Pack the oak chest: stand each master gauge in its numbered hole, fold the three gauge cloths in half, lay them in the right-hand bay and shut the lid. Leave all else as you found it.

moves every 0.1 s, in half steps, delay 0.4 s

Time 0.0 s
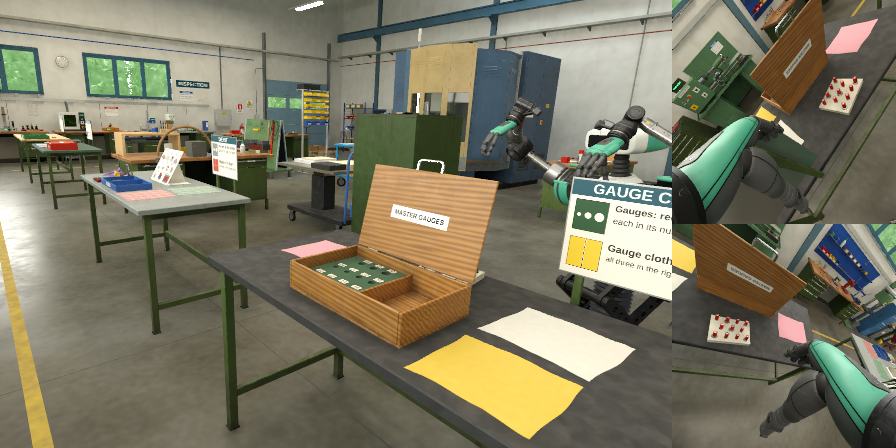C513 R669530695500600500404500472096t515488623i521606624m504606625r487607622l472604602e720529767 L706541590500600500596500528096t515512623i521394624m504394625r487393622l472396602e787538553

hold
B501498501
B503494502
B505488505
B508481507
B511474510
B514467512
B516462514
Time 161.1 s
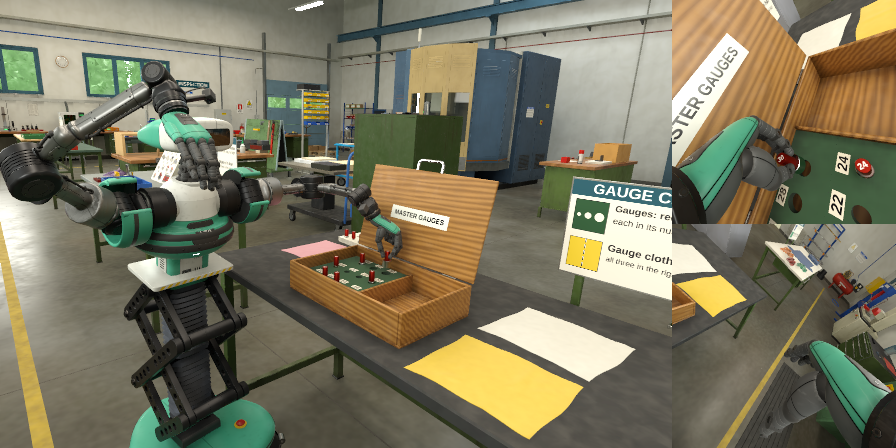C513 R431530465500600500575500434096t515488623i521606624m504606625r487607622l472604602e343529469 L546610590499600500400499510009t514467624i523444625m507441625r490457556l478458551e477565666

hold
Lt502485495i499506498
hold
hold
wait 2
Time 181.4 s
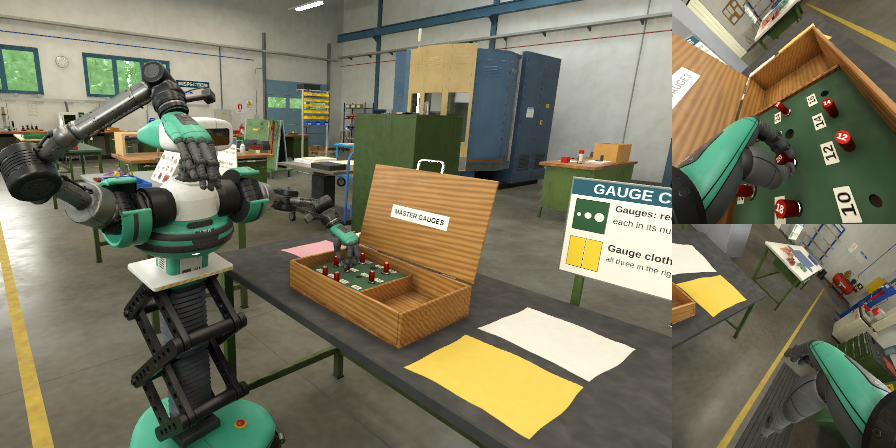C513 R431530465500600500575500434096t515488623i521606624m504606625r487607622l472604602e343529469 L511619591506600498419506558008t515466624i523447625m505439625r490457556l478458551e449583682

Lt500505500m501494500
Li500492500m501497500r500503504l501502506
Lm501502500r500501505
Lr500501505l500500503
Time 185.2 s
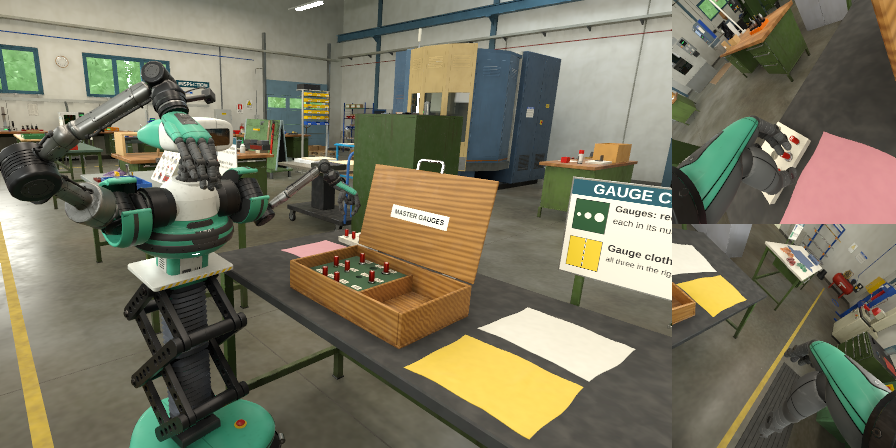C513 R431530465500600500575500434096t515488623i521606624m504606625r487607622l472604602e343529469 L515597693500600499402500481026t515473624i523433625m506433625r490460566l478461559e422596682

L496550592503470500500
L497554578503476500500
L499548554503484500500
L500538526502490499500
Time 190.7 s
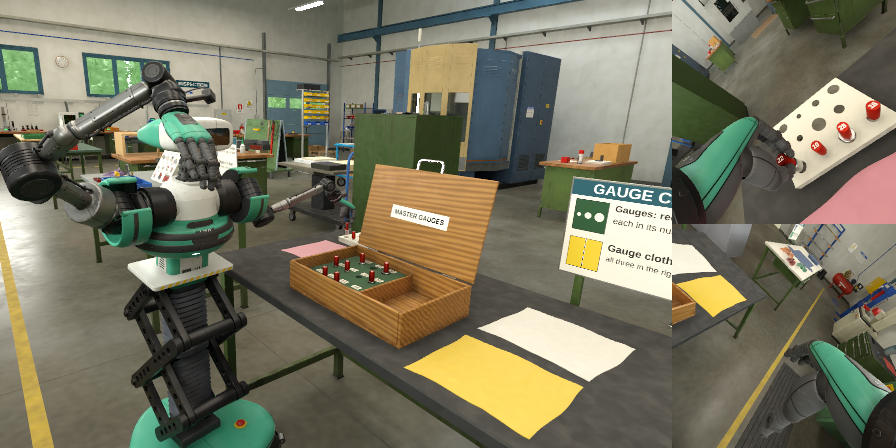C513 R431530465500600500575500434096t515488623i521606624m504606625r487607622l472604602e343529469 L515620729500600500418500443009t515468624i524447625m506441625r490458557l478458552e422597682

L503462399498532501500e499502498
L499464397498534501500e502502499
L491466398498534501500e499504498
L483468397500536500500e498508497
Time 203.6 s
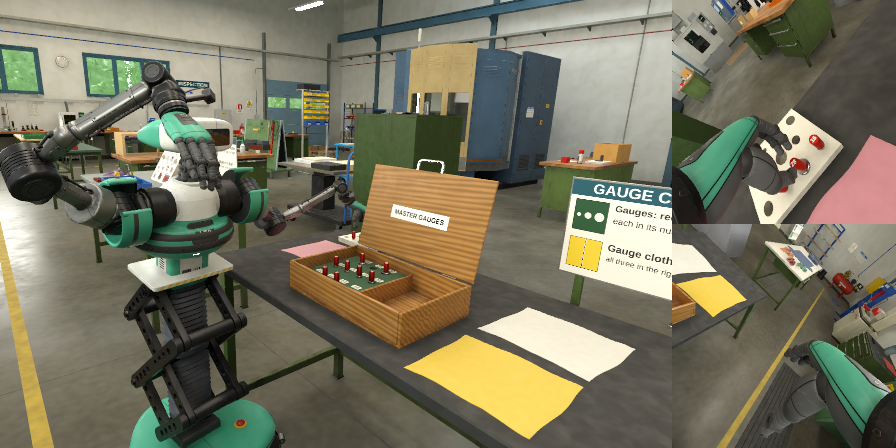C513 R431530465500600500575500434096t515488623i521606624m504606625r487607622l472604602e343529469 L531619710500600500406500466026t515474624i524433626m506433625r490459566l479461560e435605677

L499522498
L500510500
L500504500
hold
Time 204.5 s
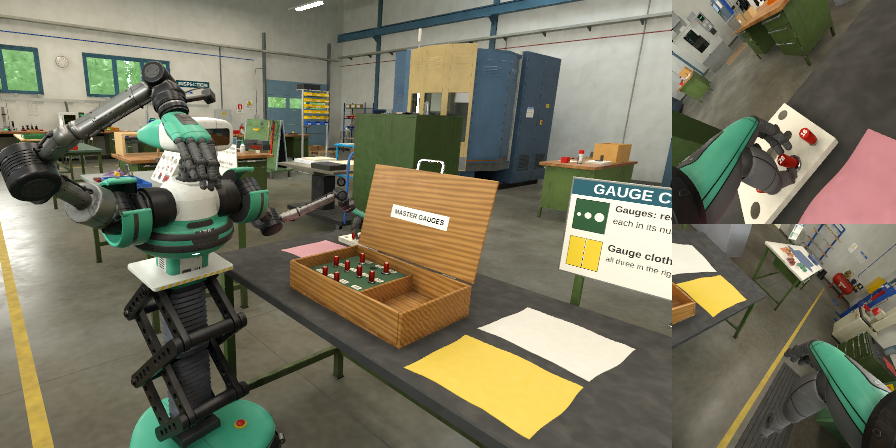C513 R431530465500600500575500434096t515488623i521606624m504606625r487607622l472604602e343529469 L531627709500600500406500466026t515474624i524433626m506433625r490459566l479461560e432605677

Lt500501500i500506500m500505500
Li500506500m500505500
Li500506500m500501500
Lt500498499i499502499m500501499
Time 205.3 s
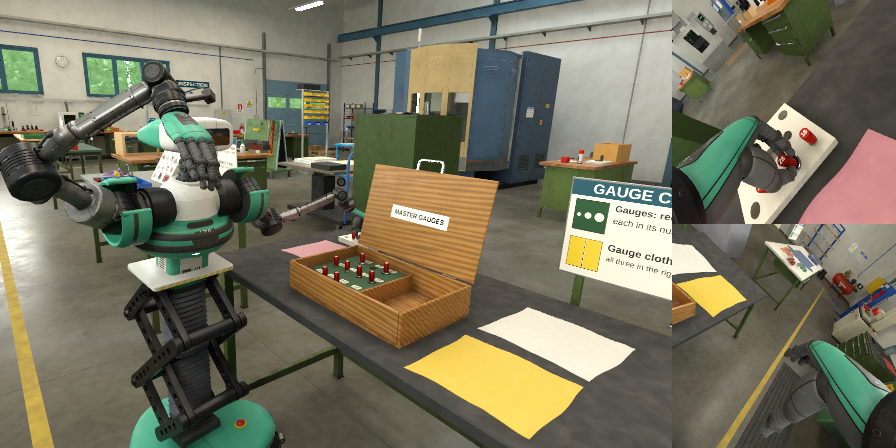C513 R431530465500600500575500434096t515488623i521606624m504606625r487607622l472604602e343529469 L531627709500600500406500466013t515472624i524446626m506441626r490459566l479461560e432605677

Lr500500497l501500497
Lm499506497
Lr499500497l500500498
hold
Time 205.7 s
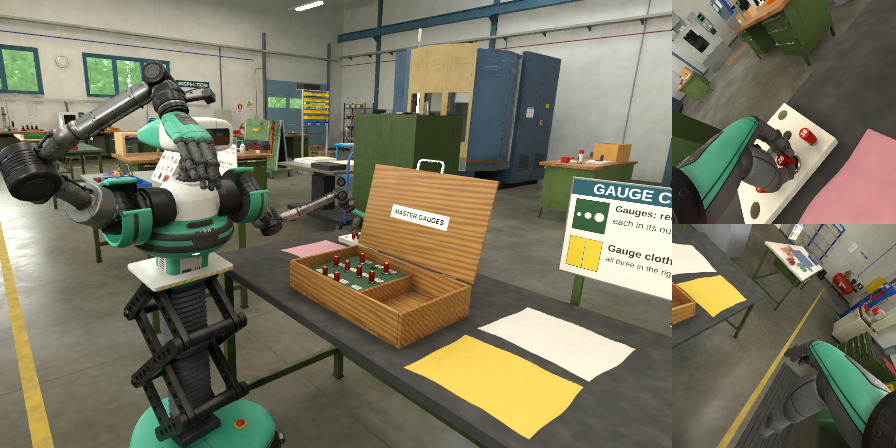C513 R431530465500600500575500434096t515488623i521606624m504606625r487607622l472604602e343529469 L531628709500600500406500466010t515469624i523446625m506442625r490459564l479461557e432605677

L500494500t500489497r500500497l500500498
L500490500
L500482500
L500474500i499504499m500506498r500499498l500499499
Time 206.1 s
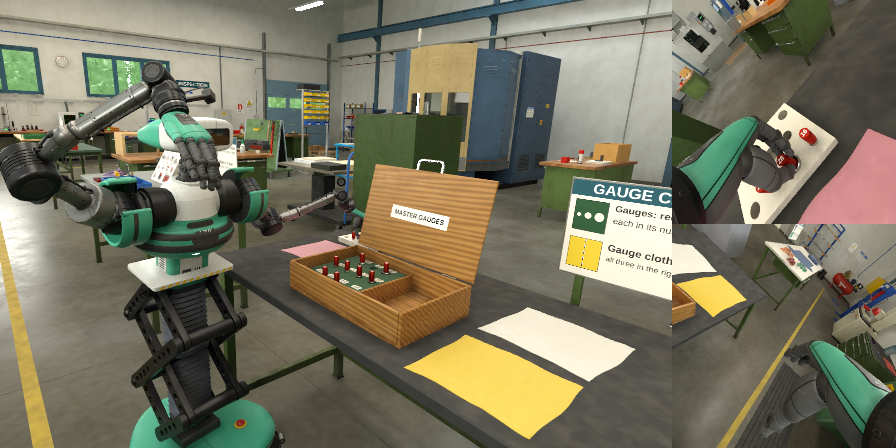C513 R431530465500600500575500434096t515488623i521606624m504606625r487607622l472604602e343529469 L531628709500600500406500466009t515469624i523446625m506442625r490460560l479461554e432605677

L500460500
L499446498i499505498m500507497l500499499
L493430491500504500500t501487496m500508496r499499499l500499499
L484418479500508500500t501485496i499506498m500509496e509484508
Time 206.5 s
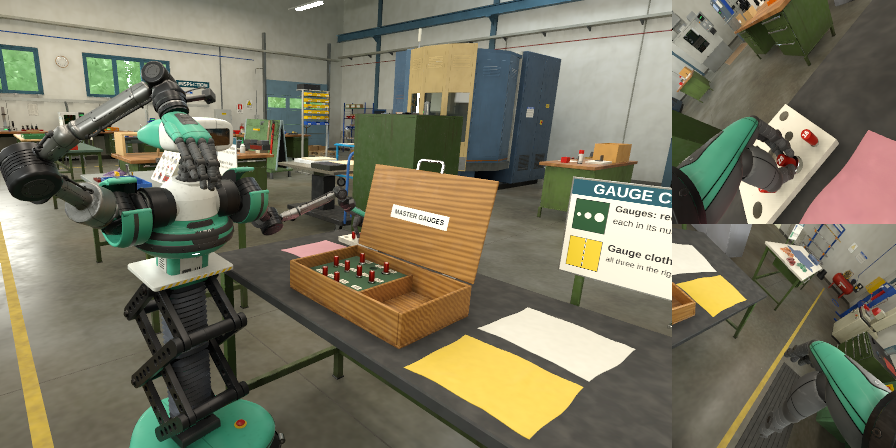C513 R431530465500600500575500434096t515488623i521606624m504606625r487607622l472604602e343529469 L531625709500600500406500466009t515469624i523446625m506442625r490460558l479461552e432604677

L468426456500516500500t501484495i499506498r499498499l500499500e495496504
L452442436500522500500t501485495l500499500e479508499
L443456423501526502500e466514496
L439460418500530500500e468514495
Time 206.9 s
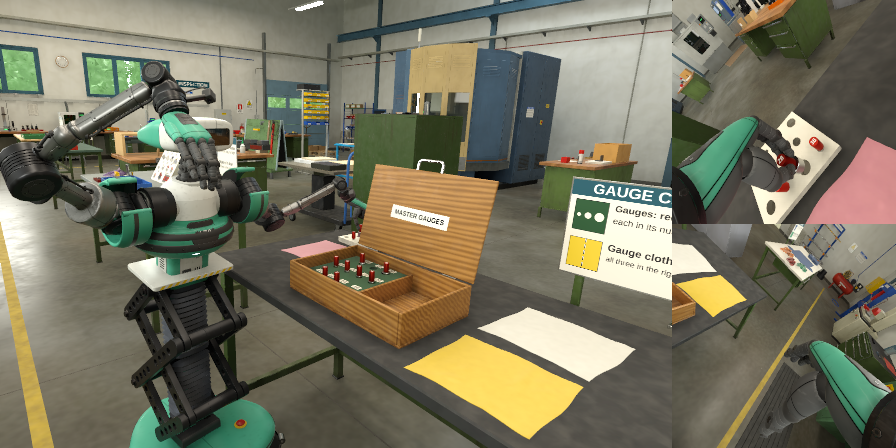C513 R431530465500600500575500434096t515488623i521606624m504606625r487607622l472604602e343529469 L530614708500600500405500468009t515468624i523446625m506442625r490458556l478459551e433601679

L439464415498530501500e472514494
L439466415498530501500e477514493
L439466415498530501500e481512492
L439466415498530501500e487510493
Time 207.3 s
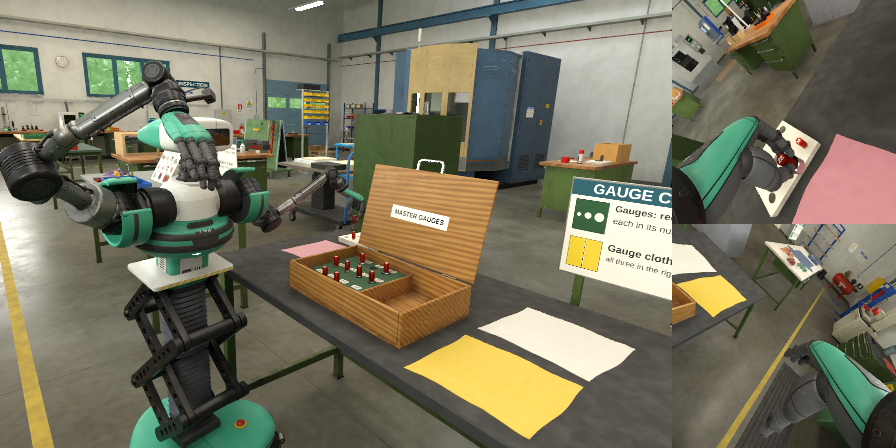C513 R431530465500600500575500434096t515488623i521606624m504606625r487607622l472604602e343529469 L522603697501600501402501480009t515468624i524446625m506442625r489457556l478458551e430602679

L442464413498530501500e496508495
L450466410498528501500
L463470404498526501500e497484510
L479474398498522501500m499510495e504476515
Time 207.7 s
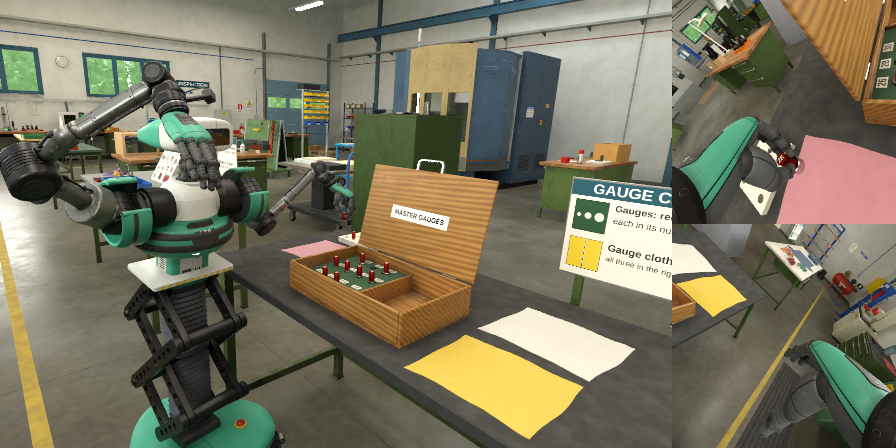C513 R431530465500600500575500434096t515488623i521606624m504606625r487607622l472604602e343529469 L510596680501600501400501501009t515468624i524446625m506442625r489457556l478458551e424605677

L495482395498518501500e519472515
L510488393498512501500e527458522
L527492395498508501500
L539498396
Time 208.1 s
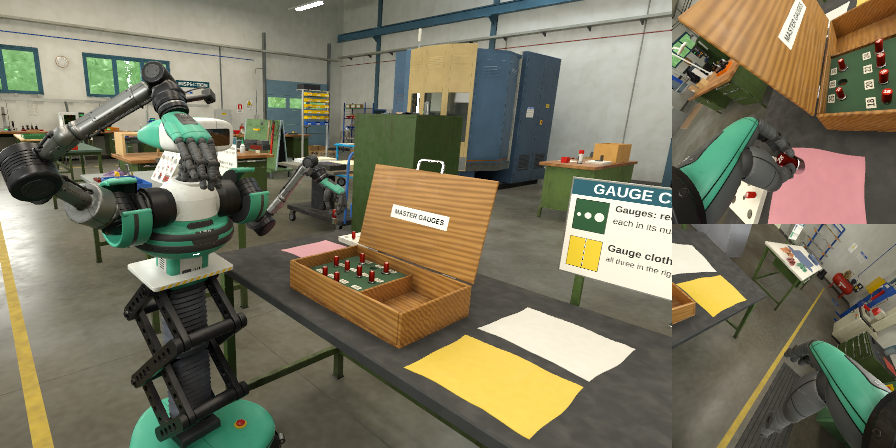C513 R431530465500600500575500434096t515488623i521606624m504606625r487607622l472604602e343529469 L500589659501600501402500522009t515468624i524446625m506442625r489457556l478458551e423605677

L547502400
L552506404497498500500e576452504
L558510409497492500500e583452496
L566516416499488498500e582450492
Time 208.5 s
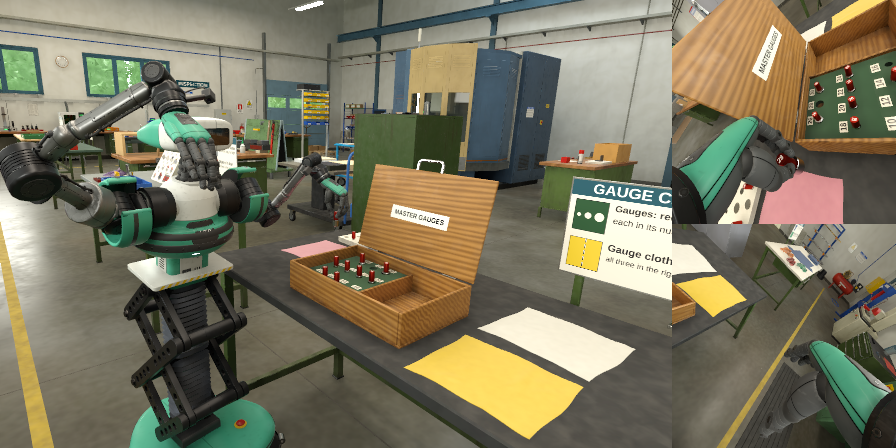C513 R431530465500600500575500434096t515488623i521606624m504606625r487607622l472604602e343529469 L501587641500600501404500529008t515467624i524447625m505442625r489457556l478458551e428597682

L573524425499482498500e581446483
L581530435499478498500e577448478
L583534443499476498500t499486496i499505498e573452471
L577544453499476498500
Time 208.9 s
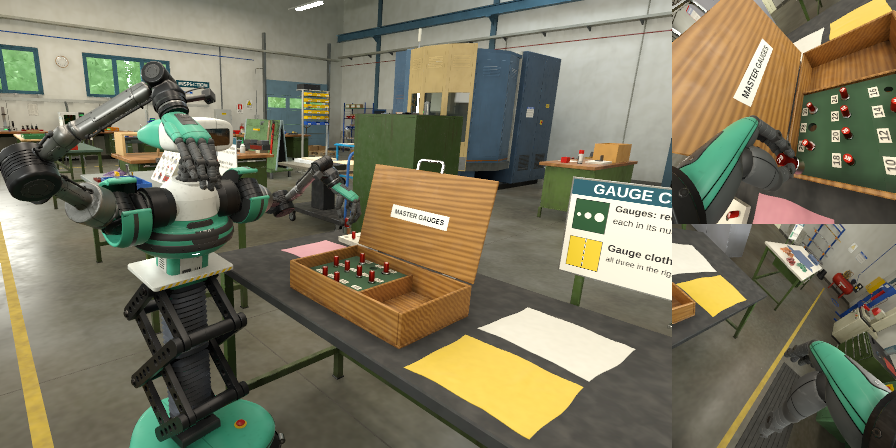C513 R431530465500600500575500434096t515488623i521606624m504606625r487607622l472604602e343529469 L512588621499600500404499528008t515467624i524447625m505442625r489457556l478458551e444587683

L561548465500480497500
L541560478500486497500
L523560490499492498500
L509554498
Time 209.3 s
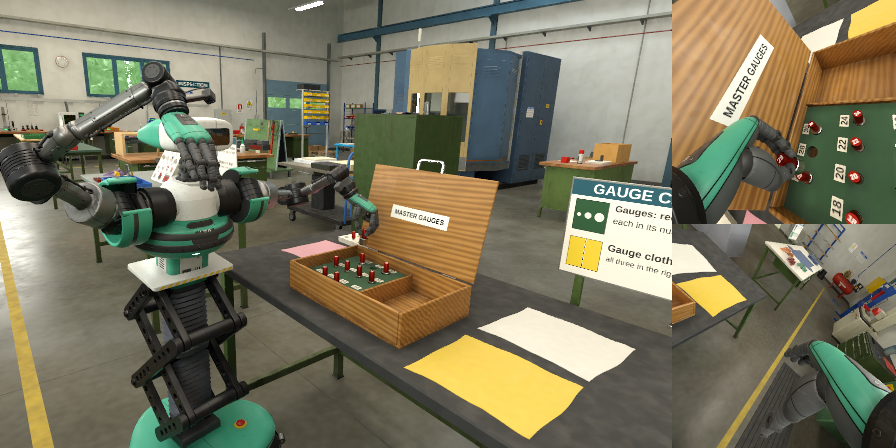C513 R431530465500600500575500434096t515488623i521606624m504606625r487607622l472604602e343529469 L529596606499600500401499513008t515467624i524447625m505442625r489457556l478458551e460576678

L501538502
L498526501
hold
hold
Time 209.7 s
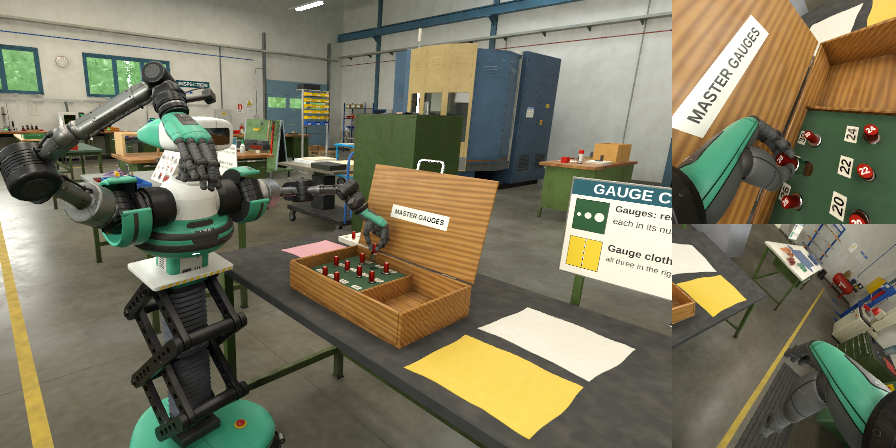C513 R431530465500600500575500434096t515488623i521606624m504606625r487607622l472604602e343529469 L536608601499600500400499504008t515467624i524448625m505442625r489457556l478458551e467571675

Lt500486495i499503498m500511494
L501498502
hold
hold
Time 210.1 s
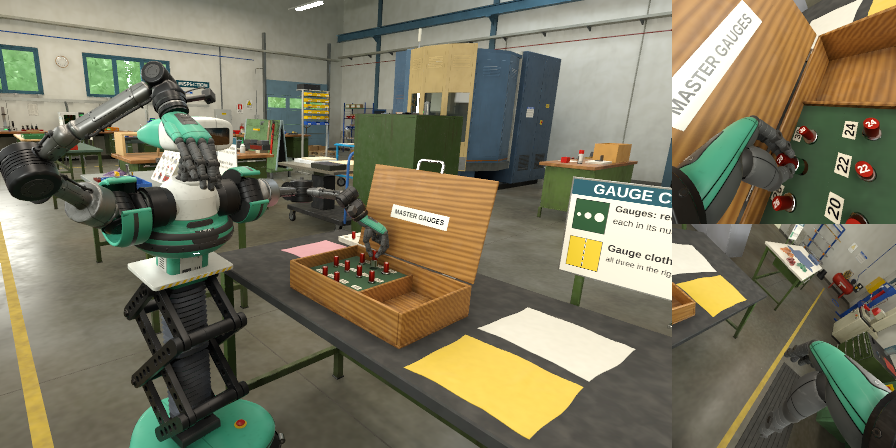C513 R431530465500600500575500434096t515488623i521606624m504606625r487607622l472604602e343529469 L536612602500600500400500504008t515467624i524448625m505442625r489457556l478458551e466571675

hold
hold
hold
L496502498502500496500
L492506496502500493500
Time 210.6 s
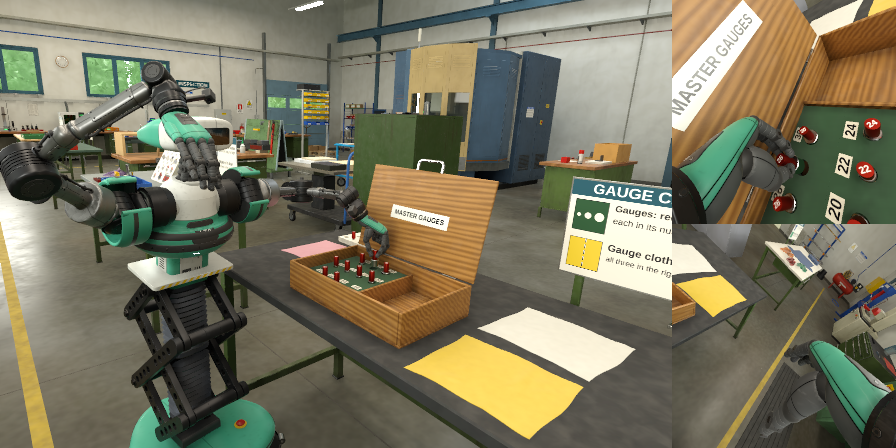C513 R431530465500600500575500434096t515488623i521606624m504606625r487607622l472604602e343529469 L536612602500600500400500504008t515467624i524447624m505442625r489457556l478458551e466571675

L492508496
L496508498
hold
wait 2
Li499503500
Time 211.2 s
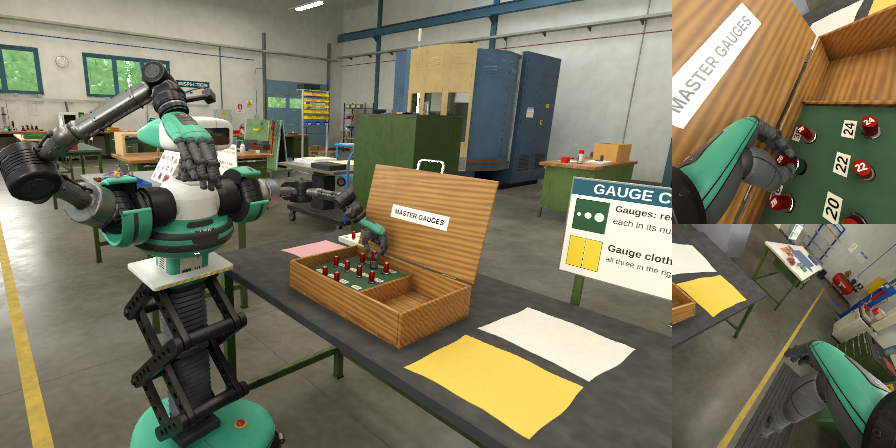C513 R431530465500600500575500434096t515488623i521606624m504606625r487607622l472604602e343529469 L536613601503600501400503504008t515467624i524447624m505442625r489457556l478458551e465572676

L500500500
L500504500
L498506501
L498506501
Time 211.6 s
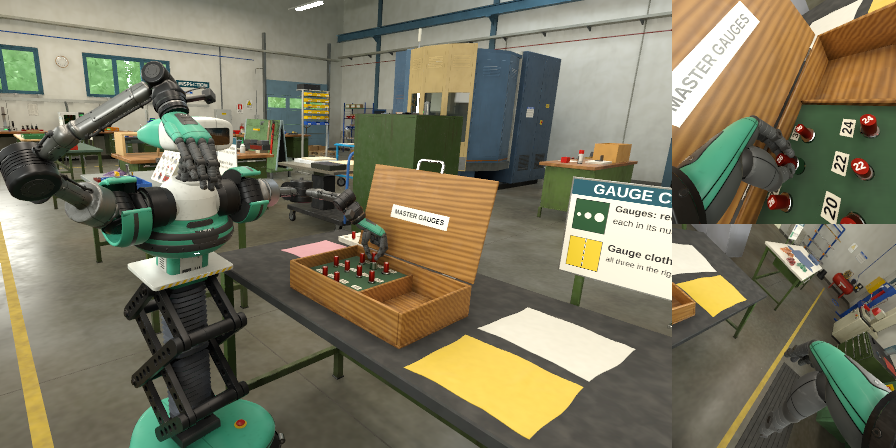C513 R431530465500600500575500434096t515488623i521606624m504606625r487607622l472604602e343529469 L535614601503600501400503504008t515467624i524447624m505442625r489457556l478458551e465572676

L500506500
L500504500
hold
hold
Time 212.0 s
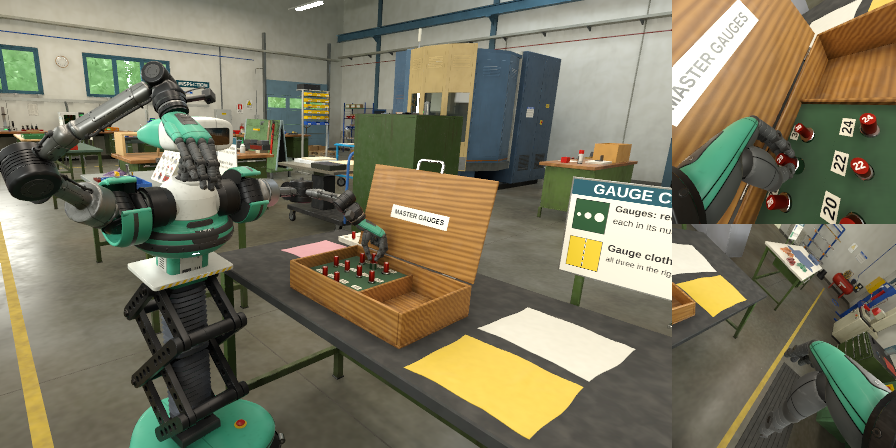C513 R431530465500600500575500434096t515488623i521606624m504606625r487607622l472604602e343529469 L535615601503600501400503504008t515467624i524447625m505441625r489457556l478458551e465572676

hold
L500504500
L500510500
L498514501
L498512501
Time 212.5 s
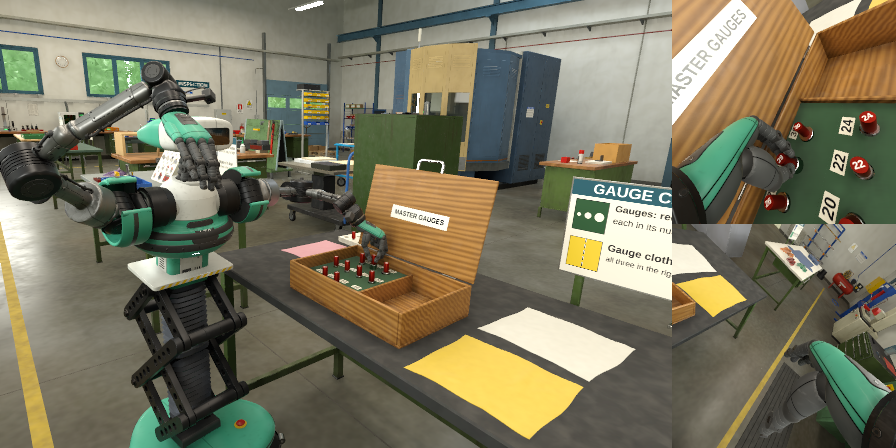C513 R431530465500600500575500434096t515488623i521606624m504606625r487607622l472604602e343529469 L535616601503600501400503504008t515467624i524447625m505441625r489457556l478458551e465572676

hold
hold
hold
L500500500t499493498i500502499m500506497
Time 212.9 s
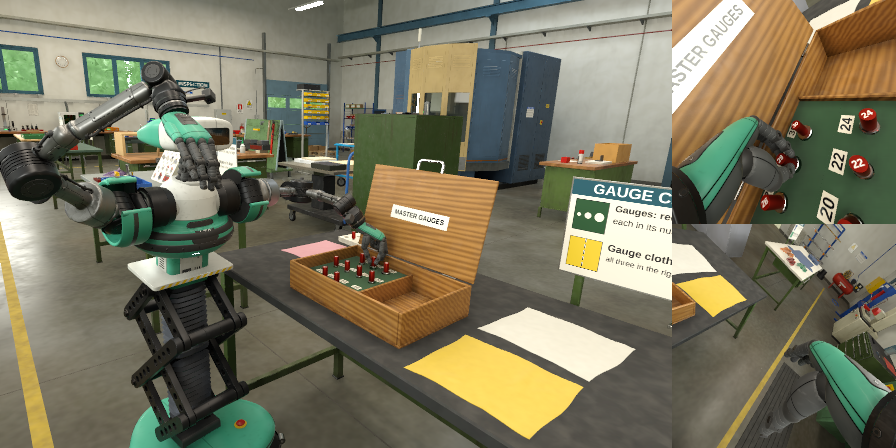C513 R431530465500600500575500434096t515488623i521606624m504606625r487607622l472604602e343529469 L535618601503600501400503504008t515467624i524447625m505441625r489457556l478458551e465572676

Lt500501500i500501500m500501500
Li500499500m500499500
Lt500501500i500498500m500498500
Lt500501500i500497500m500498500
Lt500502500i500496500m500498500
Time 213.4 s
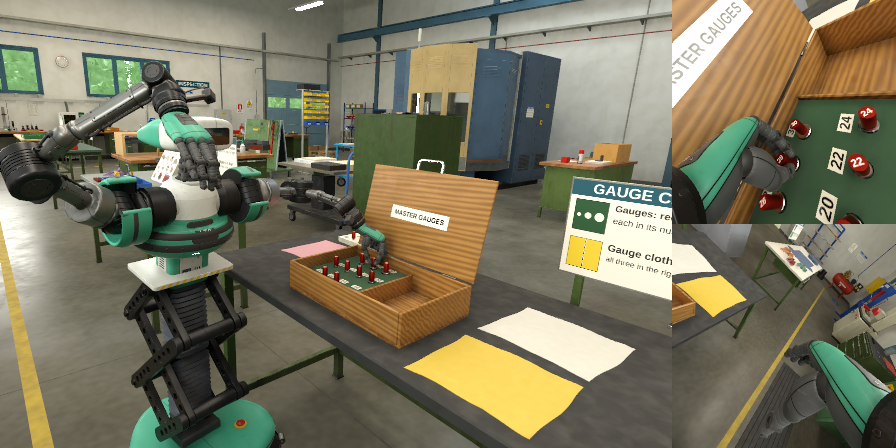C513 R431530465500600500575500434096t515488623i521606624m504606625r487607622l472604602e343529469 L535619601503600501400503504008t515467624i524447625m505441625r489457556l478458551e465572676

Lt500507500i500488500m500494500r500502504l500501503
Lt500506500i500489500m501495500r500501504
Lt500503500m501496500r500502507l501502506
Lt500499500l501501503
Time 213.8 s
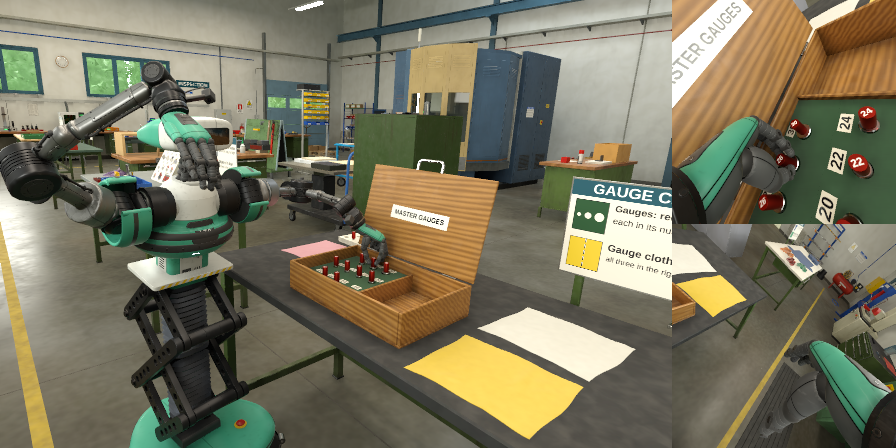C513 R431530465500600500575500434096t515488623i521606624m504606625r487607622l472604602e343529469 L535619601503600501400503504012t515470624i524445625m505439625r489457556l478458551e465572676

Lr500499503l500500503
Lr500500502l500500502
Lr500500502
hold
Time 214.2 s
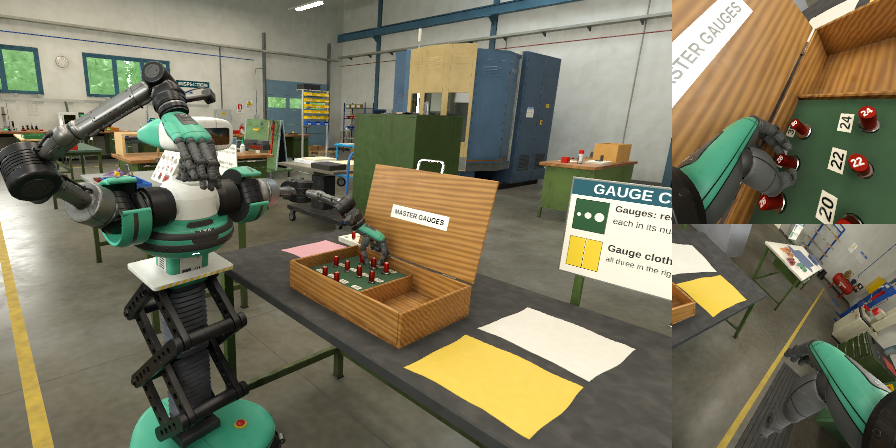C513 R431530465500600500575500434096t515488623i521606624m504606625r487607622l472604602e343529469 L535619601503600501400503504026t514475624i524435625m505434625r490458559l478459554e465572676

Lr500501501l501500501
L500494500
L500484500
L498468501l500501501
L497448502e500504500
L481434512501506502500e488512507
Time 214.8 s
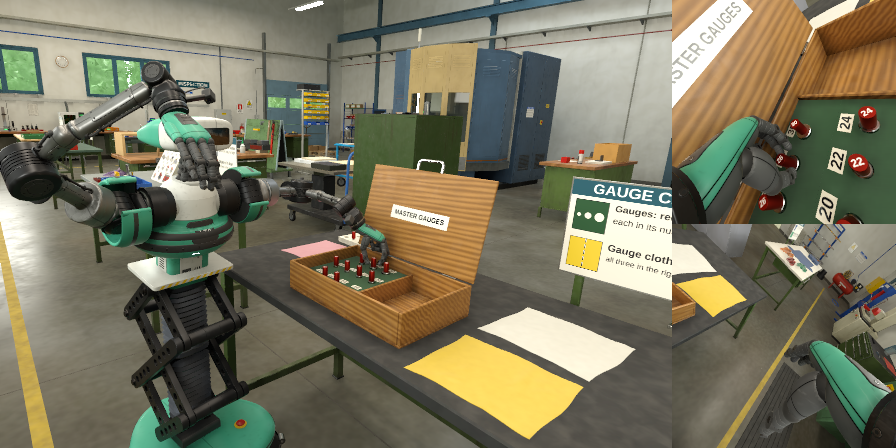C513 R431530465500600500575500434096t515488623i521606624m504606625r487607622l472604602e343529469 L535619601503600501400503504026t515474624i524433625m506433625r490459565l478460559e465572676

L458430528501514502500e462526522
L438430541500520503500e442536530
L428432548500524503500e437540526
L428436554500522503500e436542522
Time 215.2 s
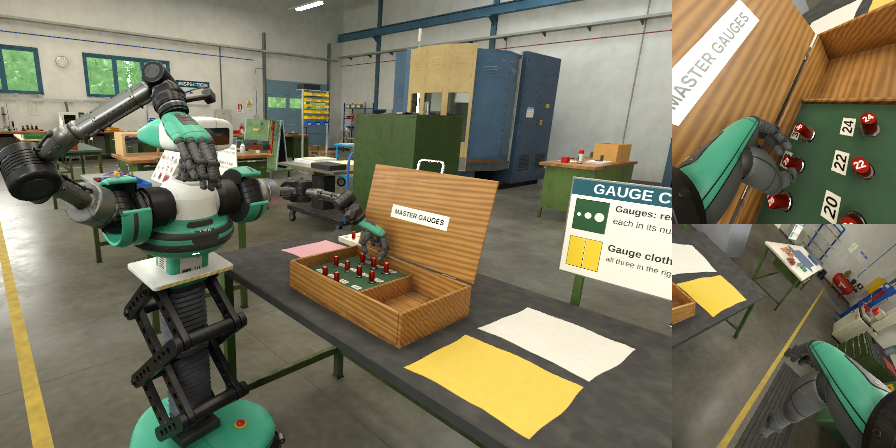C513 R431530465500600500575500434096t515488623i521606624m504606625r487607622l472604602e343529469 L535613601503600501400503504026t515474624i524433625m506433625r490460566l478461560e465572676

L430444560500520503500e434542519
L433454570500518503500e430544514
L437464579500514503500e429546507
L442474588500508503500e426548502
